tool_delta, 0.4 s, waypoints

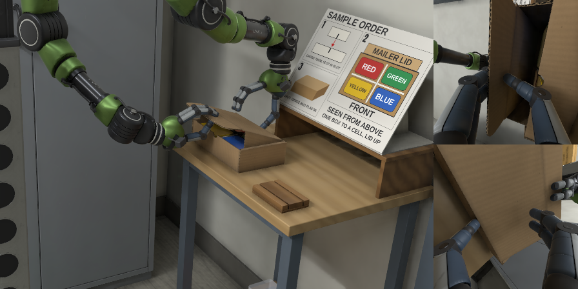R 134 608 1716, -55 76 -35, -75 -63 -21, 85, tips 0 -54 145, 12 48 147, -12 48 147. L 29 594 1643, 89 -32 31, 28 94 17, 0, tips 0 4 142, 12 -11 147, -12 -9 147. Base. Camera 706, 3 38 93, 100 -7 0

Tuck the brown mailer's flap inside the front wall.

R501504507496500501482t500523500i500500500m500500500 L497506514500500500500t500494498i500516494m500514494 B500500500
